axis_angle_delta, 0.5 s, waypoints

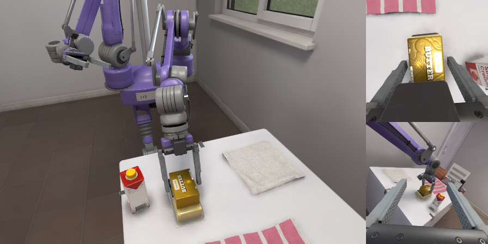R 299 -260 318, 82 56 -7, 55 -76 34, 80. L 698 -109 74, 39 -5 -92, -12 -99 1, 80. Camera 1074 -236 549, -78 28 -56, 37 93 -4

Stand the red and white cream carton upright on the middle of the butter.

right position: 0.0 0.0 0.0
left position: -4.3 -3.6 8.4; rotation: 0.05 -0.22 0.98 5.0
